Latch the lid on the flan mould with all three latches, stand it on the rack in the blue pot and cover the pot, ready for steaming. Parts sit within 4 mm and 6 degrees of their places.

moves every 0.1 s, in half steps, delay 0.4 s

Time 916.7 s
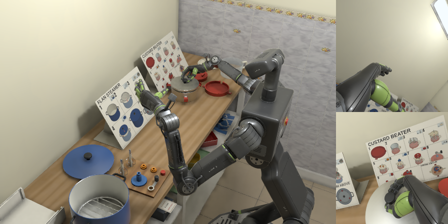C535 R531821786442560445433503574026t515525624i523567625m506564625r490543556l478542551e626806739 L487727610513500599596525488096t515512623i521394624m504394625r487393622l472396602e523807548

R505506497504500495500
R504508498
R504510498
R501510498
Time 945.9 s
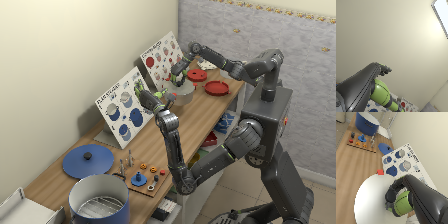C535 R518792726501600500409500458017t515528624i523563625m506556625r490543556l478542551e604783741 L487727610513500599596524488096t515512623i521394624m504394625r487393622l472396602e523807547

R480460464500514500500
R485468473499510502500
R492476484499506502500
hold
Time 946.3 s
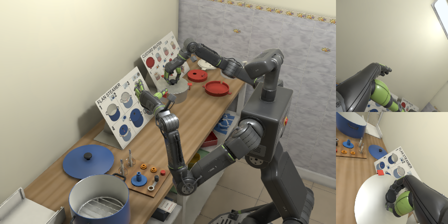C535 R509781712500600500404500473017t515528624i523563625m506556625r490543556l478542551e593776736 L487727610513500599596524488096t515512623i521394624m504394625r487393622l472396602e523807547

hold
R504494501
hold
hold
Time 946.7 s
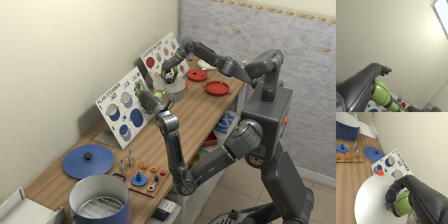C535 R506776707500600499402500479017t515528624i523563625m506556625r490543556l478542551e587772733 L487727610513500599596524488096t515512623i521394624m504394625r487393622l472396602e523807547

hold
R506490499
hold
hold
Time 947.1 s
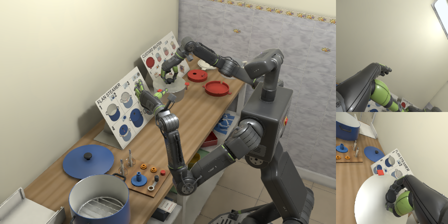C535 R506776707500600499402500479017t515528624i523563625m506556625r490543556l478542551e587772733 L487727610513500599596524488096t515512623i521394624m504394625r487393622l472396602e523807547

hold
B500501501
B500503504
B501506507
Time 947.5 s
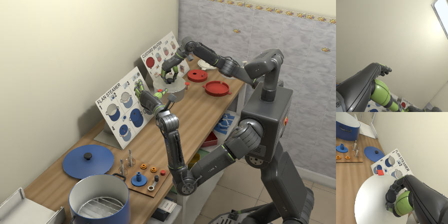C535 R506776707500600499402500479017t515528624i523563625m506556625r490543556l478542551e587772733 L487727610513500599596524488096t515512623i521394624m504394625r487393622l472396602e523807547

R502492497 B501507507
B501506506
hold
hold
